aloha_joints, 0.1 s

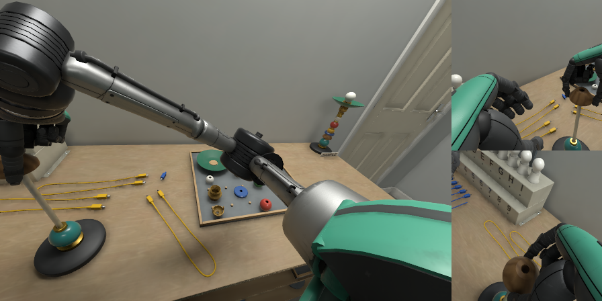R joints 89 23 -56 109 52 -94 77, 529 43 262, 1 34 -94, 100 0 1, 31, tips 16 13 124, 16 74 125, 6 45 63, -10 43 56, -22 41 51. L joints 76 47 -23 81 108 -88 -4, 563 210 326, -22 -57 -79, -73 63 -26, 39, tips 15 -20 124, 21 -74 125, 4 -74 125, -12 -75 122, -28 -77 109. Torso joints 165. Base. Head -41 24. Camera 172 -60 475, 58 -60 -55, -64 -76 15
[1.322, 0.814, -0.409, 1.420, 1.882, -1.528, -0.063, 0.41, 0.015, -0.020, 0.124, 0.021, -0.074, 0.125, 0.004, -0.074, 0.125, -0.012, -0.075, 0.122, -0.028, -0.077, 0.109, 1.560, 0.399, -0.977, 1.900, 0.910, -1.643, 1.342, 0.33, 0.016, 0.013, 0.124, 0.016, 0.074, 0.125, 0.006, 0.045, 0.063, -0.010, 0.043, 0.056, -0.022, 0.041, 0.051, 0.165, 0.000, 0.000, 0.000, -0.714, 0.418]

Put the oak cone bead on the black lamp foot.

[1.322, 0.814, -0.409, 1.420, 1.882, -1.528, -0.063, 0.41, 0.015, -0.020, 0.124, 0.021, -0.073, 0.125, 0.004, -0.074, 0.125, -0.012, -0.075, 0.122, -0.027, -0.077, 0.109, 1.548, 0.404, -0.983, 1.906, 0.900, -1.633, 1.344, 0.16, 0.017, 0.025, 0.123, 0.017, 0.062, 0.123, 0.006, 0.044, 0.064, -0.010, 0.042, 0.056, -0.022, 0.041, 0.051, 0.165, 0.000, 0.000, 0.000, -0.713, 0.418]
